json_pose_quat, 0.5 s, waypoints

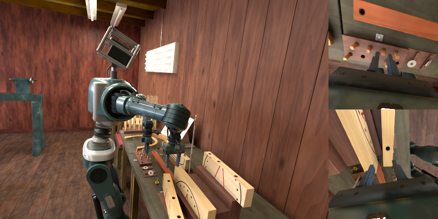R 331 -246 175, 0 0 -100, -100 2 0, 50. L 293 148 79, 0 0 -100, 1 -100 0, 22. Base. Camera -55 -1059 653, 35 92 -19, 94 -34 8
{"right": {"position": [0.331, -0.246, 0.175], "rotation": [0.002, -0.702, 0.713, -0.001], "gripper": 0.050}, "left": {"position": [0.293, 0.148, 0.079], "rotation": [0.001, 1.000, 0.004, -0.002], "gripper": 0.022}, "base": [0.000, 0.000, 0.000]}

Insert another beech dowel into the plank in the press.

{"right": {"position": [0.304, -0.278, 0.169], "rotation": [0.004, -0.634, 0.773, 0.004]}, "left": {"rotation": [0.001, 1.000, 0.005, -0.002]}}
